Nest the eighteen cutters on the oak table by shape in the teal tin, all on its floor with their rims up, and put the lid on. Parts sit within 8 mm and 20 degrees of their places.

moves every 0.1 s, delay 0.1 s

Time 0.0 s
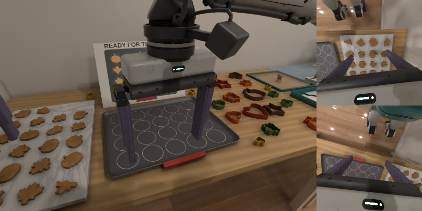C532 R506552305500600500408500460128e580497311 L410553306500600500408500460128e392497234 E476532

hold
E490502
E468505
E445509
E436511
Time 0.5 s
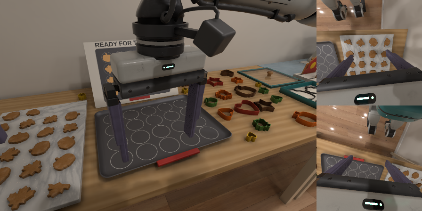C532 R501552305500600500412500453128e574497316 L405553299500600500412500453128e392497226 E472532

E449509
hold
hold
hold
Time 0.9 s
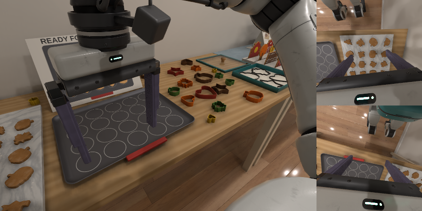C534 R485551304500600500423500436128e555496330 L392552278500600500423500436128e395496203 E460534

hold
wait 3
R500498500 L500498500
R500493500e500493500 L500493500e500493500
R500486500e500485500 L500486500e500485500
